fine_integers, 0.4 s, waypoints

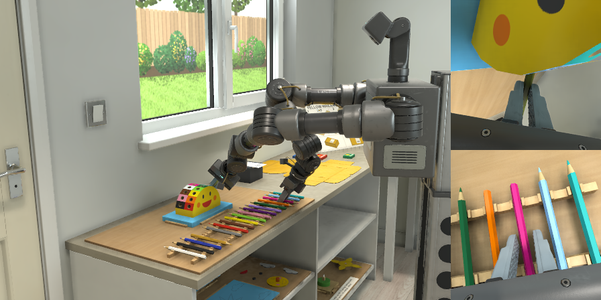R 429 -190 24, 48 -20 -85, -38 -92 0, 22. L 690 -148 85, 55 -52 -65, 75 -3 66, 9. Base. Camera 284 1664 614, 19 -96 -20, -98 -19 -2
42874,-19049,2413,28701,-5687,8083,2180,68957,-14790,8542,17997,14051,1545,863,0,0,0

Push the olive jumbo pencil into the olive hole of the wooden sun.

42820,-19076,2905,28834,-5713,7743,2186,69150,-14600,8334,18033,14145,1581,48,-6,0,4
